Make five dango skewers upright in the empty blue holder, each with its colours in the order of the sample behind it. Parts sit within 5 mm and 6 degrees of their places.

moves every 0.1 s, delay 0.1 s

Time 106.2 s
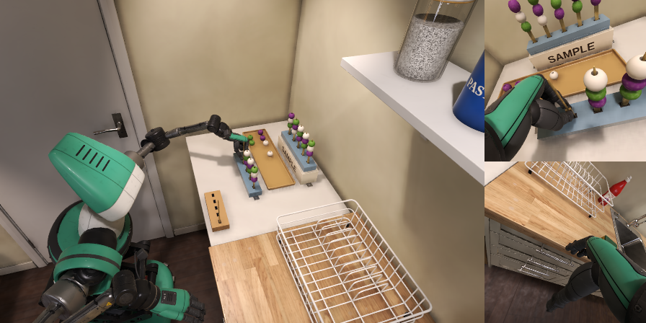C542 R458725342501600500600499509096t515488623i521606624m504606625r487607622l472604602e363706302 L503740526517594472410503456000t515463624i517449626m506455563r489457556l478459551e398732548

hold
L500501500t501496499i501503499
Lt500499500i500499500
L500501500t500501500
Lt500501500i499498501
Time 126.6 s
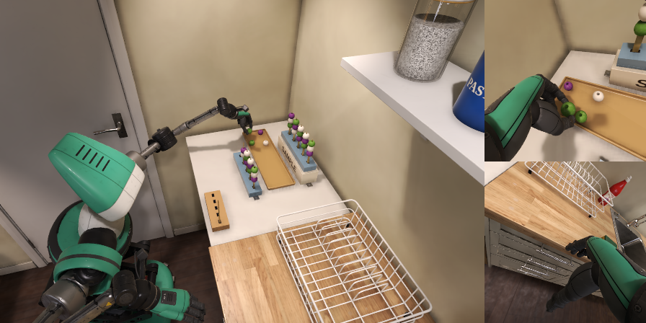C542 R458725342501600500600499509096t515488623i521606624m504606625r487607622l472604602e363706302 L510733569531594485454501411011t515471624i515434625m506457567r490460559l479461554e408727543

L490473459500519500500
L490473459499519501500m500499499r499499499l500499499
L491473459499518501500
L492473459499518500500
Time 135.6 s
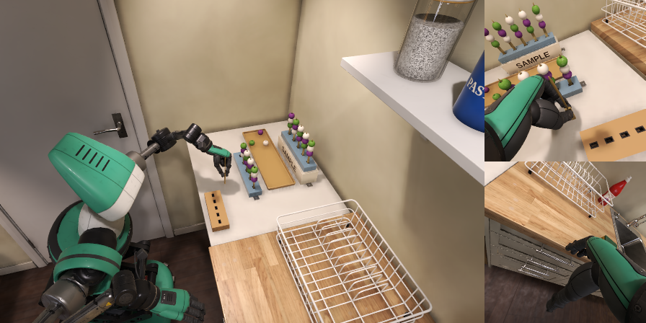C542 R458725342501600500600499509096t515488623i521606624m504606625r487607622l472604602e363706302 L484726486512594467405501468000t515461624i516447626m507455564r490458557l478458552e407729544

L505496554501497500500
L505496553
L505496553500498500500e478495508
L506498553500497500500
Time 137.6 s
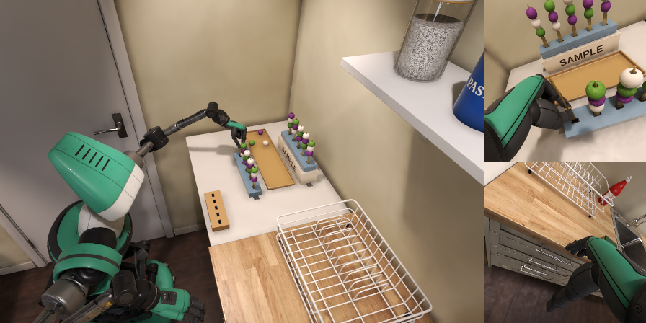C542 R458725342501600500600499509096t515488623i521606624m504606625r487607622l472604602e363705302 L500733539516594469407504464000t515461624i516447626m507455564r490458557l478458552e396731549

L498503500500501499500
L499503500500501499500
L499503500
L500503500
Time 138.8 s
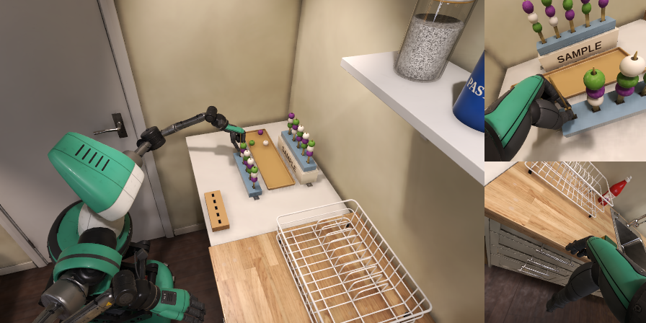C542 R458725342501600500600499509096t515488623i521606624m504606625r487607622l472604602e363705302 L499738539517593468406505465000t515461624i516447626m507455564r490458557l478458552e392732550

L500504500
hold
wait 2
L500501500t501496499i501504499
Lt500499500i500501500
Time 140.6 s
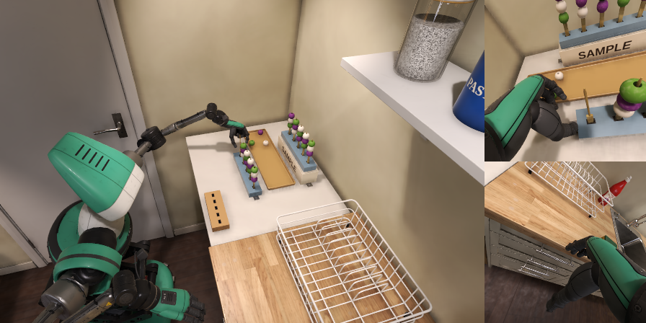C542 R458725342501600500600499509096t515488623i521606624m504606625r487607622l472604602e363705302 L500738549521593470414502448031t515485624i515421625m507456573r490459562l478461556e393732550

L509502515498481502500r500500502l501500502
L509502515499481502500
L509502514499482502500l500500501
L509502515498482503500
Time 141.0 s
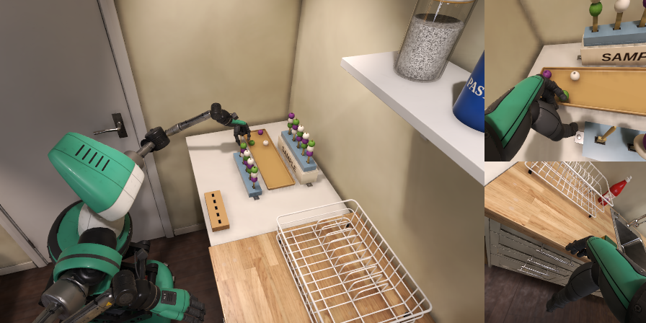C542 R458725342501600500600499509096t515488623i521606624m504606625r487607622l472604602e363705302 L504739557526593473434497425031t515485624i515421626m507457574r490459565l479461559e399731548

L509502515498481503500
L509502515498481502500
L509501514498482502500
L508501513498484502500
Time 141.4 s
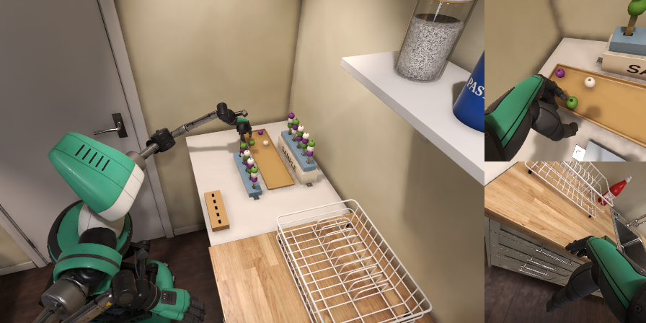C542 R458725342501600500600499509096t515488623i521606624m504606625r487607622l472604602e363705302 L508740563529593477456492410031t515485624i515421626m507457574r490459566l479461559e406730544

L507501510499487502500
L505501507500491501500
L502500504500495501500
hold
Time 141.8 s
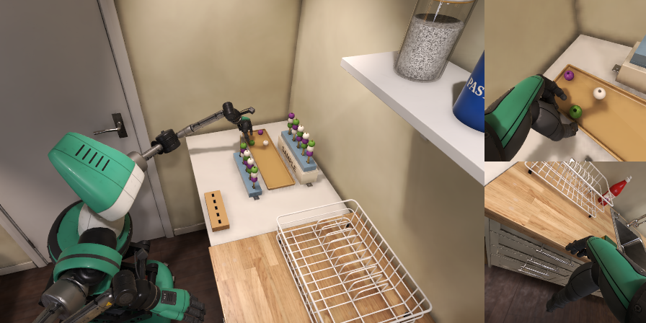C542 R458725342501600500600499509096t515488623i521606624m504606625r487607622l472604602e363705302 L511741568530593481474488404031t515485624i515421626m507457574r490459566l479461559e413728540

hold
hold
hold
hold
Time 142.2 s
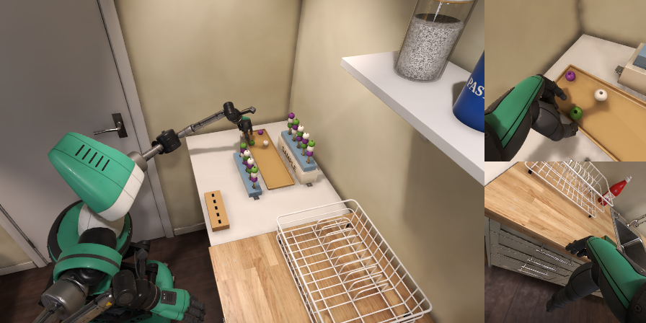C542 R458725342501600500600499509096t515488623i521606624m504606625r487607622l472604602e363705302 L511740568530593481476488404031t515485624i515421626m507457574r490459566l479461559e414728540

hold
hold
L502506499t500495500i500506500
L505512499
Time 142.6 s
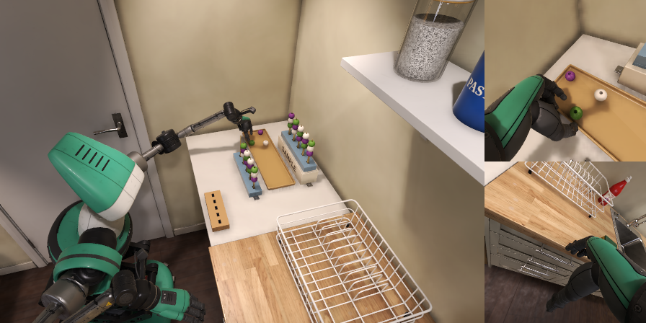C542 R458725342501600500600499509096t515488623i521606624m504606625r487607622l472604602e363705302 L511740568530593481476488404031t515485624i515421626m507457574r490459566l479461559e413728540

L506517498t500495500i500506500
L505519498t500496500i500506500
L503517499t500496500i500506500
L501513500t500496500i500507500
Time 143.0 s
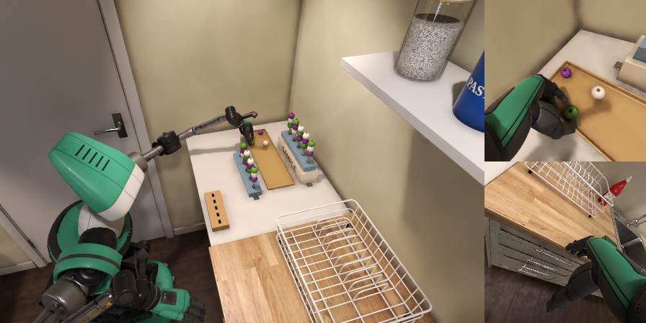C542 R458725342501600500600499509096t515488623i521606624m504606625r487607622l472604602e363705302 L513747568530593481476488404023t515480624i515428626m507457574r490459566l479461559e414731539

L500507500t500496500i500507500
Lt500496500i501507500
Lt500499500
Lt500496499i501505498
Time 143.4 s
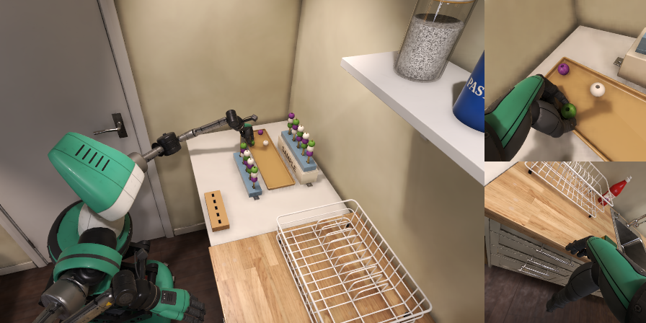C542 R458725342501600500600499509096t515488623i521606624m504606625r487607622l472604602e363705302 L514751568530593481476489404015t515476624i515435626m507457574r490459566l479461559e413732540

Lt500494499i501507498m500500497r500500497l500500498
Lt500493499l501500497
Lt500491498i501507498m500500497
L500498500m500500497r500500497l501499497
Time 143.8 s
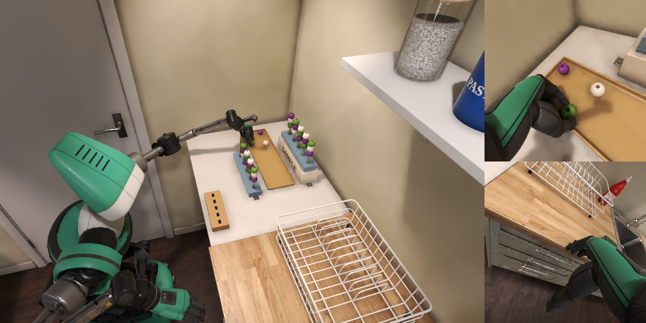C542 R458725342501600500600499509096t515488623i521606624m504606625r487607622l472604602e363705302 L514751568530593481476488404014t515476624i516437626m507456572r490459564l479461558e413732540

L500490500t500493499m500500497
L499480499500501500500t501495500i500506499m500500497r500500497
L497468496500504500500r499499498l500499499e501486499
L493462492500508500500t501495499i500505499r499499499e498485501
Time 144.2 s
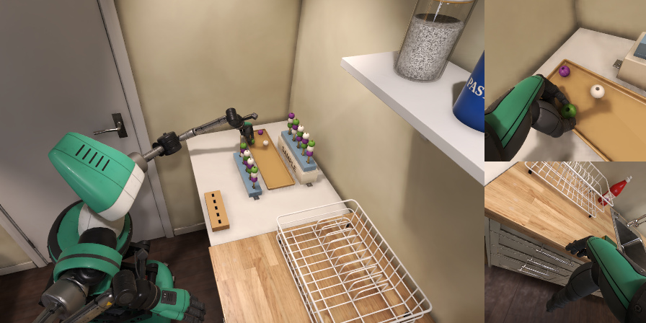C542 R458725342501600500600499509096t515488623i521606624m504606625r487607622l472604602e363705302 L514747568530593481475488404014t515475624i516437626m507456568r490459561l479460555e414731539

L489464487500513500500e492487505
L486470483500517500500e490493507
L485474482500519500500
L485474482500519500500
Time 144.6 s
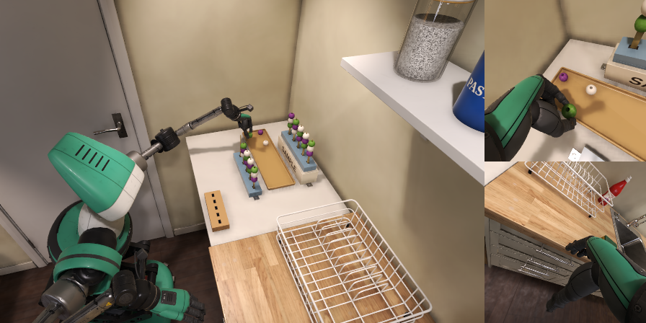C542 R458725342501600500600499509096t515488623i521606624m504606625r487607622l472604602e363705302 L510733562526594476459489409014t515476624i515437626m507456568r490459560l479460554e412726541

L486474482499519500500
L486475481499519500500
L486475481500519500500
L485475482500519500500
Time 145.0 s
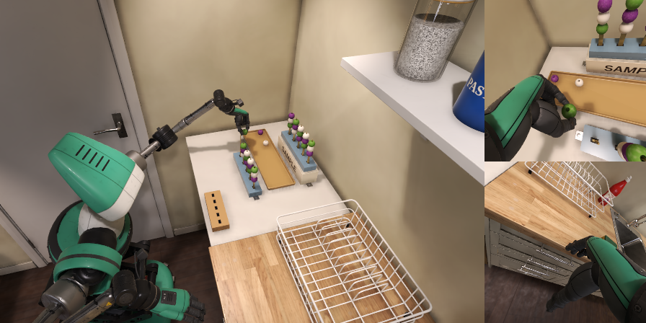C542 R458725342501600500600499509096t515488623i521606624m504606625r487607622l472604602e363705302 L504722554519593470436488424014t515476624i515437626m507456568r490459560l479460554e409724542

L486476483500518500500
L487479484499516500500
L491483487499512500500
L494489492500508500500
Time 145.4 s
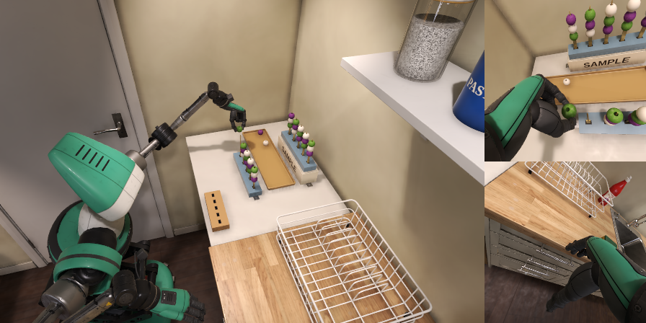C542 R458725342501600500600499509096t515488623i521606624m504606625r487607622l472604602e363705302 L498713548512594467420489440014t515476624i515437626m507456568r490459560l479460554e409721542

L497494496500504500500
hold
hold
hold
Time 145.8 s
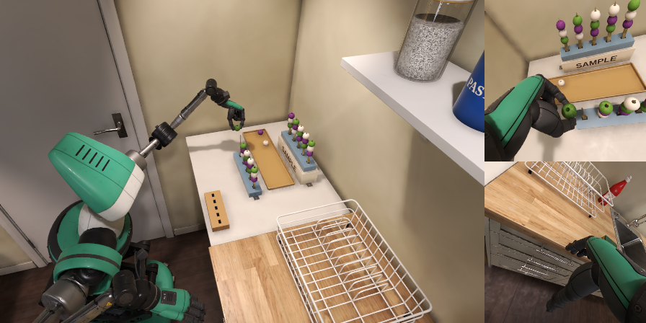C542 R458725342501600500600499509096t515488623i521606624m504606625r487607622l472604602e363705302 L496709544509593465415489449014t515476624i515437626m507456568r490459560l479460554e410720542

hold
L505501493
L509501487501500499500
L510502486
L508502489
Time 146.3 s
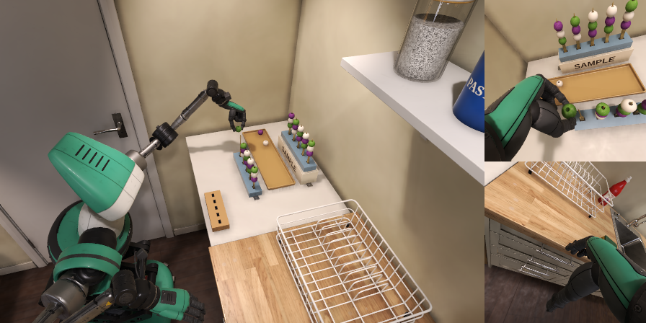C542 R458725342501600500600499509096t515488623i521606624m504606625r487607622l472604602e363705302 L498710542509593465415489449014t515476624i515437626m507456568r490459560l479460554e411720541

L504503494500500499500
L501503498
L499504501
L500506501
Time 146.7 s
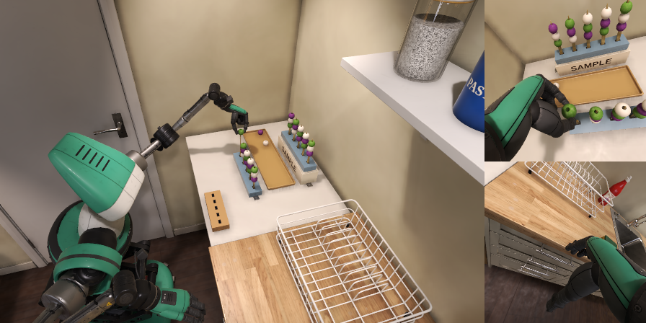C542 R458725342501600500600499509096t515488623i521606624m504606625r487607622l472604602e363705302 L500711539510594466415491449014t515476624i515437626m507456568r490459560l479460554e412721541

L500511500
L500516500
L499524500e488510508
L499530501e484512510
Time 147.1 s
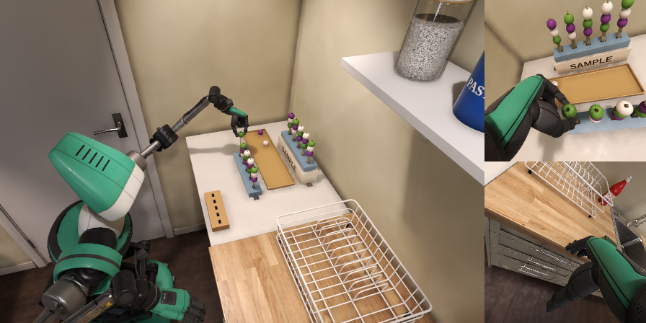C542 R458725342501600500600499509096t515488623i521606624m504606625r487607622l472604602e363705302 L500716539510594466415491449014t515476624i515437626m507456568r490459560l479460554e410724542

L499534500
L500534500
L500526500
L499518501
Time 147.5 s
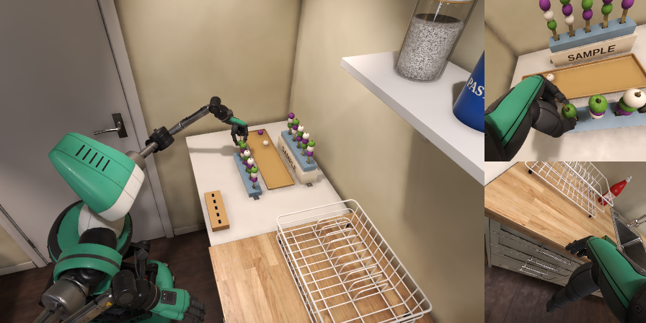C542 R458725342501600500600499509096t515488623i521606624m504606625r487607622l472604602e363706302 L500729539510594466415491449014t515476624i515437626m507456568r490459560l479460554e403729546

L499508501
hold
L500500499
hold
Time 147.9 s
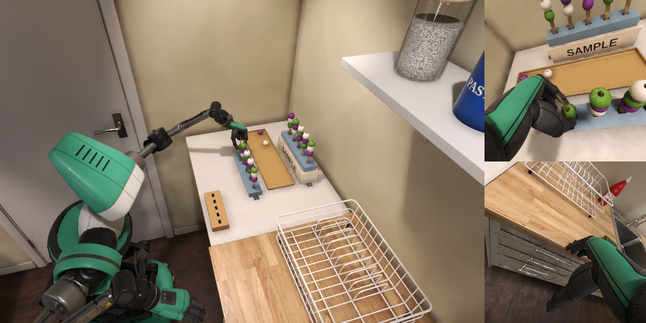C542 R458725342501600500600499509096t515488623i521606624m504606625r487607622l472604602e363706302 L500734539510594466415491449014t515476624i515437626m507456568r490459560l479460554e401731547

hold
hold
L500500500t501497499i500503499
L500501500t500499500i500501500
Lt500501500i500499500
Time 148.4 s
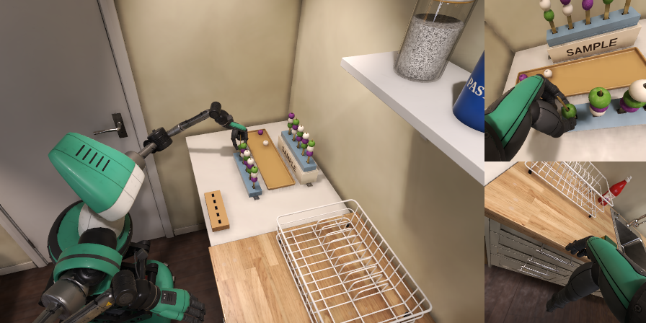C542 R458725342501600500600499509096t515488623i521606624m504606625r487607622l472604602e363706302 L500734539510594466415491449014t515476624i515437626m507456568r490459560l479460554e401731547

Lt500502500i500498500
L499498501t500502500i500498500
L498496502t500503500i500497500
L495494509t500507500i500490500m500500502r500500502l500500502
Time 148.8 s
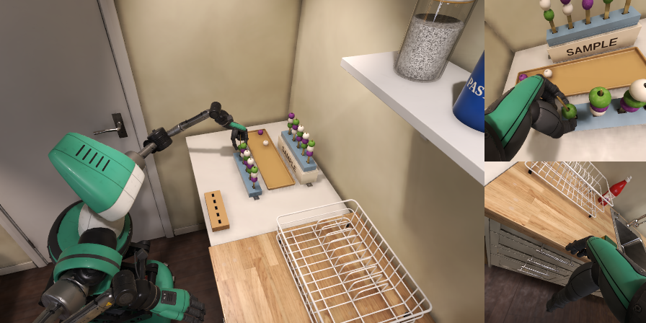C542 R458725342501600500600499509096t515488623i521606624m504606625r487607622l472604602e363706302 L500734540510594466415491449018t515478624i515435626m507456568r490459560l479460554e401731547

L492494517500499500500t500510500i500486499
L498496524501497499500t500507500i500489499r500500503l500500503
L509499527502493498500t500502500m499500505
L525505527504489496500t500499500r500500502
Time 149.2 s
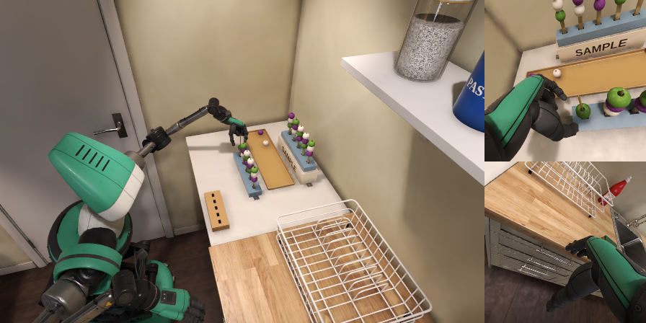C542 R458725342501600500600499509096t515488623i521606624m504606625r487607622l472604602e363706302 L499732547512594467416492446033t515487624i515422625m507456570r490459563l478460557e400730547

L537510526506486494500r500500502l500500501
L544512526507484493500t500499500
L545512526507483493500l500501501e528496484
L542511524506484494500r500501501e528495481
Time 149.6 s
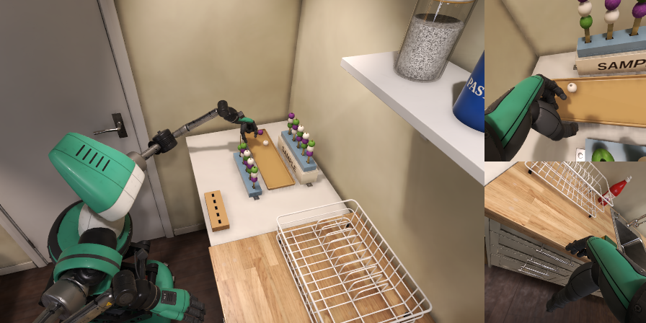C542 R458725342501600500600499509096t515488623i521606624m504606625r487607622l472604602e363706302 L514736559524594478428502430032t515486624i515421625m506457574r490459565l478460558e408731543

L536509521506486494500
L528508516505489495500r500501501l501500501
L519505511503492496500l501500501
L509501505
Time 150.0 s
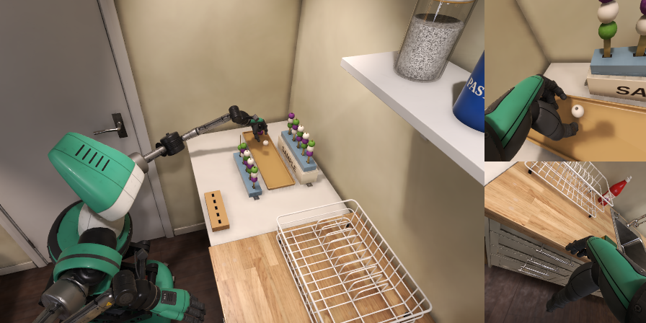C542 R458725342501600500600499509096t515488623i521606624m504606625r487607622l472604602e363705302 L528740568533594489442511419032t515485624i515421625m506456574r490460566l478461559e419729536

hold
L500500500
hold
L500501500t500497500i500502500
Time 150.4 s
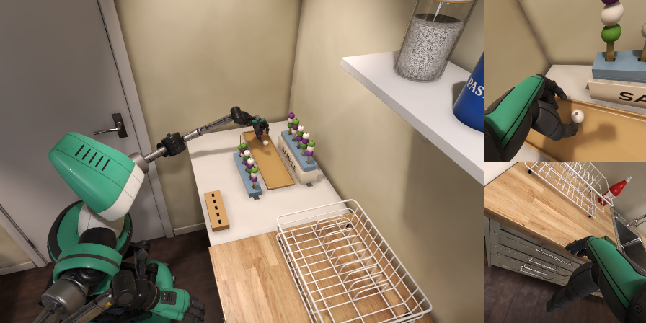C542 R458725342501600500600499509096t515488623i521606624m504606625r487607622l472604602e363705302 L529741569535593491444513418032t515485624i515421625m506456574r490460566l479461559e421728534

L502506499t500495500i500505500
L504511497
L505516496t500495500i500504500
L504518497t500496500i500504500
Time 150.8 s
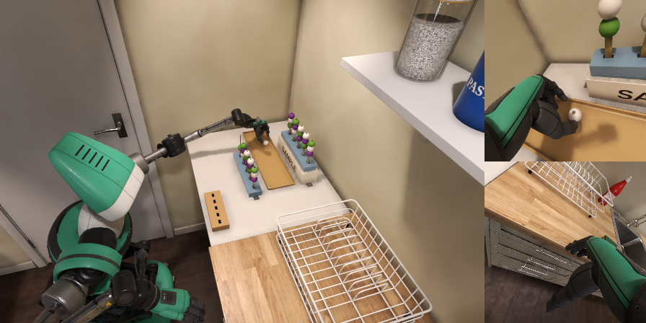C542 R458725342501600500600499509096t515488623i521606624m504606625r487607622l472604602e363705302 L531744568535593491444513418025t515481625i515425625m506457574r490460566l479461559e421729534

L502517498t500496500i500504500
L501513499t500496500i500504500
L500507500t500496500i500504500
Lt500495500i500504500
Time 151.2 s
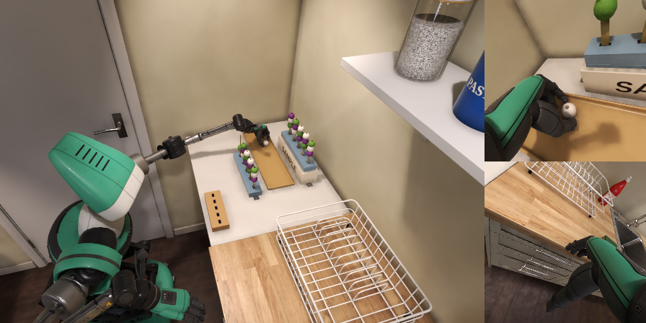C542 R458725342501600500600499509096t515488623i521606624m504606625r487607622l472604602e363705302 L532750567535593491444513418019t515476625i515429625m506457574r490460566l479461559e421733534

Lt499495500i499504500
Lt499495500i499504500
Lt500499500i500501500
Lt500496499i501505499m500500499r500500499l500500499
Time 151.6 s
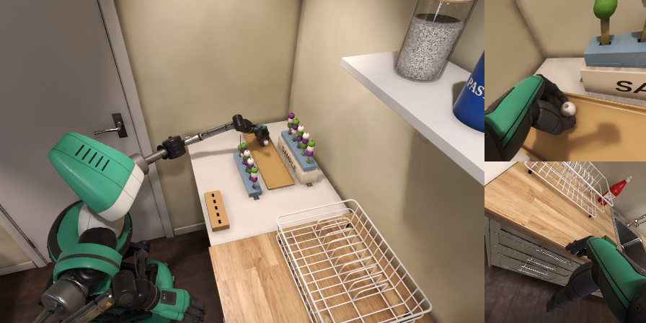C542 R458725342501600500600499509096t515488623i521606624m504606625r487607622l472604602e363705302 L532750567535593491444513418014t515473625i515431626m506457574r490460566l479461559e420733534

Lt500493498i501507498m500500497r500500497l500500497
L500499500
L500491500m500500497r500500497
L499480499t499496499i500504499m500500497r500500497l501499498
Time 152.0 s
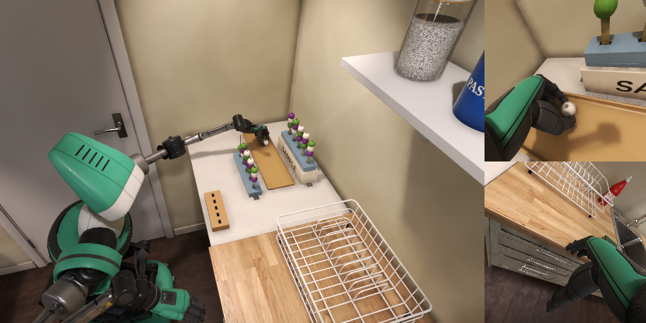C542 R458725342501600500600499509096t515488623i521606624m504606625r487607622l472604602e363705302 L532750567535593491444513418012t516472624i515433625m506457571r490460563l478461557e420733534

L494468496500502500500l501499498
L486461492500505500500t500496499m500500498r500499498
L476461487500508500500
L468465482500511500500e475495521
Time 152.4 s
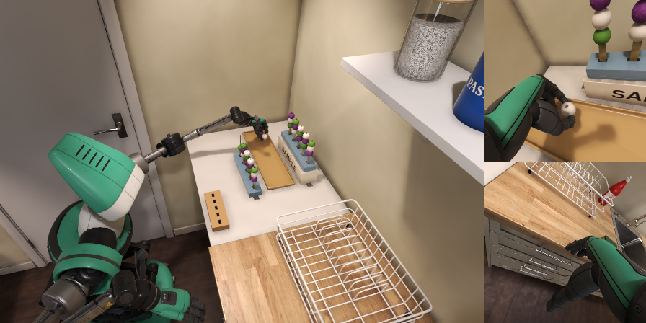C542 R458725342501600500600499509096t515488623i521606624m504606625r487607622l472604602e363705302 L528737565535593489441513421012t515472624i515433625m506457568r490460561l479460555e420729535

L465467479500513500500
L464467478500514501500t500495499i501505499
L463468478499514501500t500494499r500499499
L464469478499514500500t500493498i501506499m500499499l500500499
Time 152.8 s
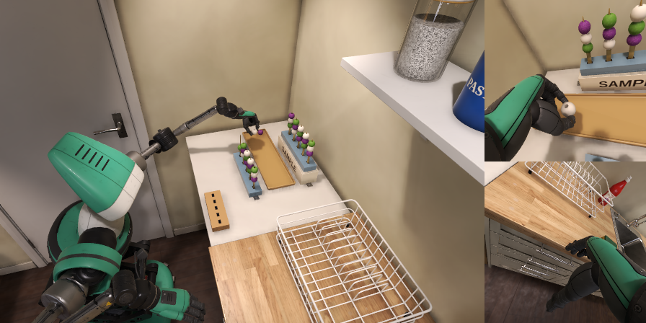C542 R458725342501600500600499509096t515488623i521606624m504606625r487607622l472604602e363705302 L514723556532593484427513433012t515472624i515433625m506457568r490459560l479459555e409728542

L466471480499513500500i501507499m500499498r500499498
L470474482500512501500l500500498
L478480486500509501500m500500498r500499498
L486487491499506500500t501493499l500499499
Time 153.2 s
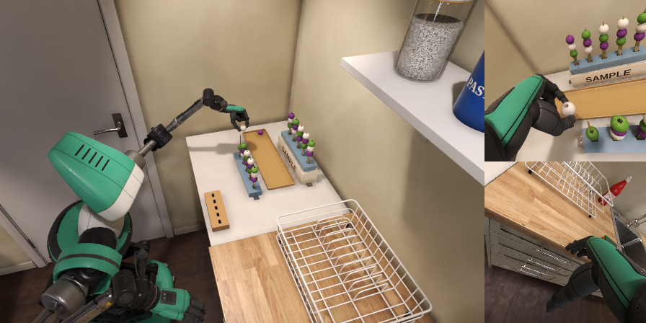C542 R458725342501600500600499509096t515488623i521606624m504606625r487607622l472604602e363705302 L500712547529593479417513446012t515472624i515433625m506456566r490458559l479459553e402726546

L493494496t501494499i501506499
Lt500496499i500504499m500500501r500500501l500500501
Lt500496499m500500502
Lr500501502l501501502
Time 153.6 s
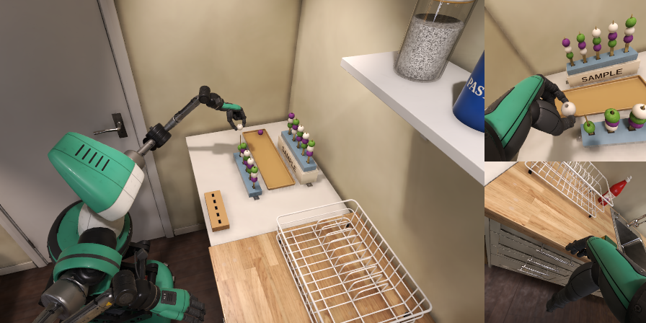C542 R458725342501600500600499509096t515488623i521606624m504606625r487607622l472604602e363705302 L498709546528593477415513449012t515472624i515433625m506456565r490458558l478459553e400725547

L500499498m500500502
L501500491
L502501484499500500500
L502502483
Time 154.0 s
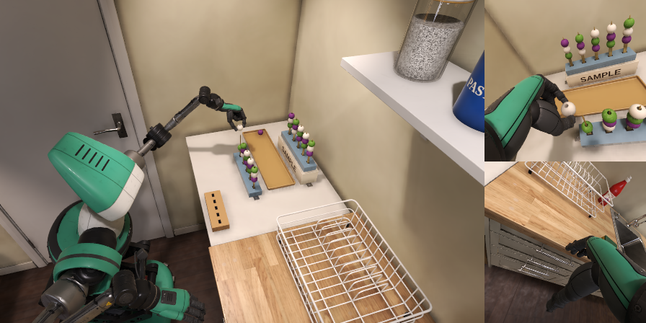C542 R458725342501600500600499509096t515488623i521606624m504606625r487607622l472604602e363705302 L498710543528593477415513449013t515472624i515432625m506456567r490459560l479460554e401725547

L501501486
L500502493
L500504498
L500505500
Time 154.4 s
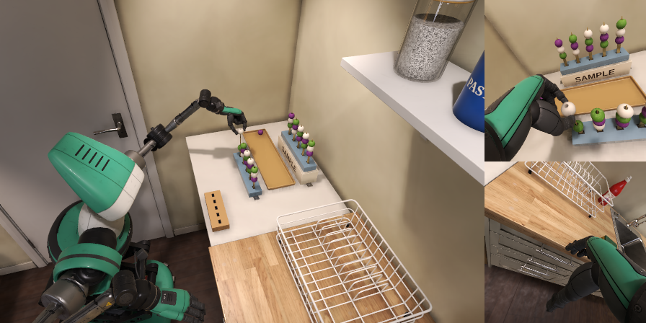C542 R458725342501600500600499509096t515488623i521606624m504606625r487607622l472604602e363705302 L499711539528593476415513449013t515472624i515432625m506456567r490459560l479460554e402726546

L500506500
L500511500e491501504
L499517500
L499524500
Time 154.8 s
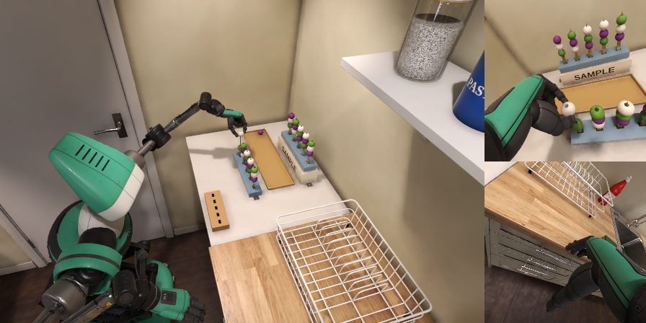C542 R458725342501600500600499509096t515488623i521606624m504606625r487607622l472604602e363705302 L499714539528593476415513449013t515472624i515432625m506456567r490459560l479460554e400727547

L500529500
L500527500
L499519500
L499510500
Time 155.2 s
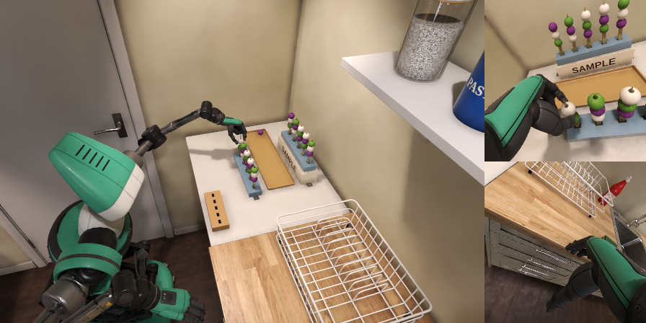C542 R458725342501600500600499509096t515488623i521606624m504606625r487607622l472604602e363705302 L499725539528593476415513449013t515472624i515432625m506456567r490459560l479460554e394729550

hold
hold
hold
L500500500t500497499
L500501500t500499500i500502500
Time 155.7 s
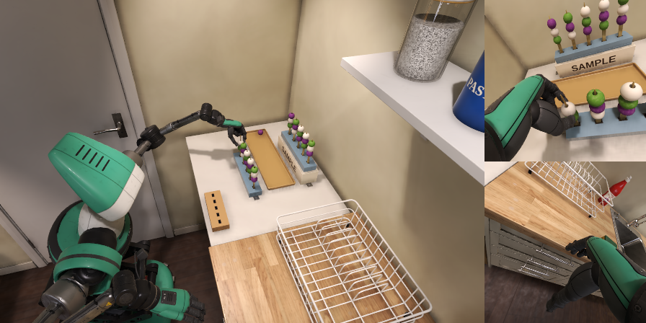C542 R458725342501600500600499509096t515488623i521606624m504606625r487607622l472604602e363705302 L499727539528593476415513449013t515472624i515432625m506456567r490459560l479460554e392730550

Lt500501500i500499500
Lt500501500
L499498501t500502500i500498500
L498496502t500502500i500498500
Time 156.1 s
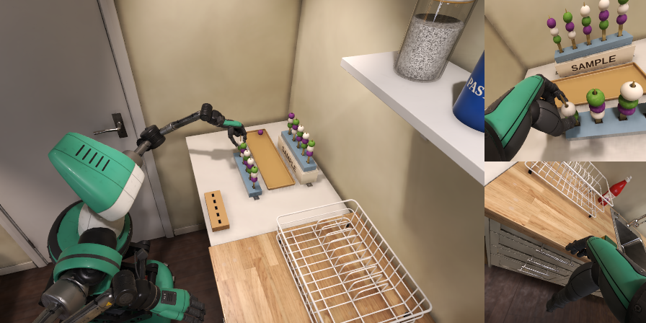C542 R458725342501600500600499509096t515488623i521606624m504606625r487607622l472604602e363705302 L499728539528593476415513449015t515473624i515431625m506456568r490459560l479460554e392730550

L495494509t500505500i500495500r500500501
L492494518500499500500t500511500i500490500m500501503r500500502l500500502
L496497529501496500500i500492500m500501504l500500503
L504502537501492499500m500500505r500500502
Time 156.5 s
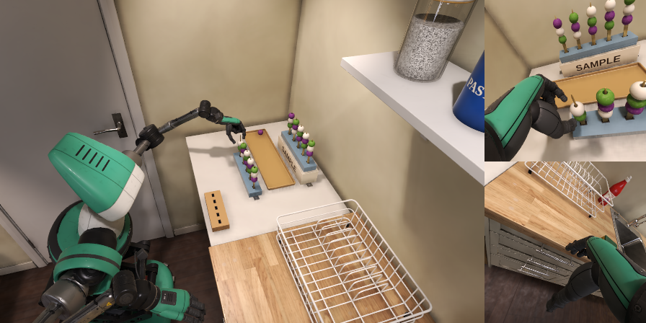C542 R458725342501600500600499509096t515488623i521606624m504606625r487607622l472604602e363705302 L497726544529593476416513448026t515481624i515424625m506457569r490459561l479460556e390729551

L516508542502487498500i500499500r500500502
L525514544503484498500m500500502l500500502
L530516544503482498500m500500501r499500502
L531516544503481498500m500500501l500501501
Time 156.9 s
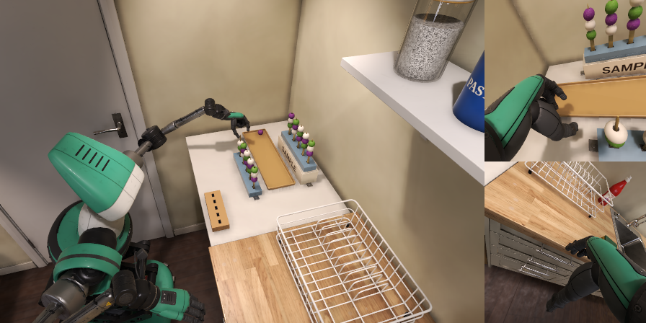C542 R458725342501600500600499509096t515488623i521606624m504606625r487607622l472604602e363705302 L504730562534593485427516433031t515485624i515421625m506456573r490459563l479460558e394730550

L531516544503481498500e529499487
L530515543504482498500r500501501l500501501
L528514540504483497500
L525513535503485498500
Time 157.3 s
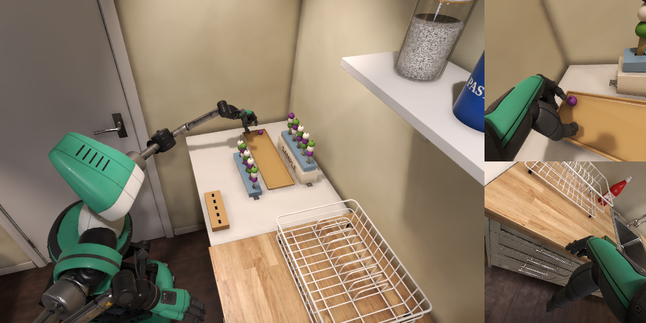C542 R458725342501600500600499509096t515488623i521606624m504606625r487607622l472604602e363706302 L516736581538593497447520418032t515485624i515421625m506456574r490459565l478461559e406730544

L519509527503488498500r500500501l501500500
L513505517502492498500
L506501508
L502500503
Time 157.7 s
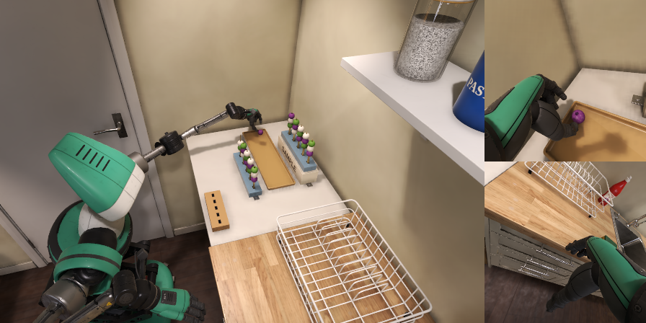C542 R458725342501600500600499509096t515488623i521606624m504606625r487607622l472604602e363706302 L523740591539592505459522412032t515485624i515421625m506456574r490459566l479461560e417728537

L500499500501499500500
hold
hold
L503505499t500497500i500503500
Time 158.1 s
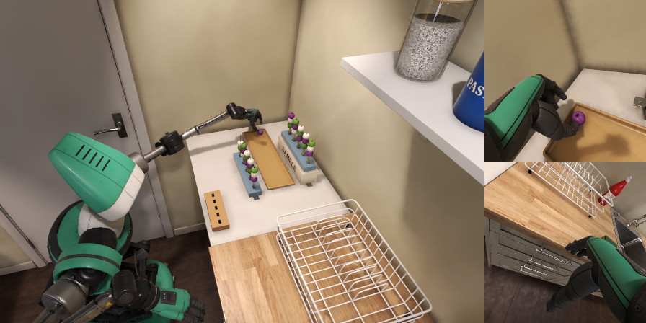C542 R458725342501600500600499509096t515488623i521606624m504606625r487607622l472604602e363706302 L523740592539592506460523411032t515485624i515421625m506456574r490459566l479461560e418728536

L505512498t500495500i500505500
L506517498t500495500i500505500
L505519498t500496500i500505500
L503516498t500496500i500505500
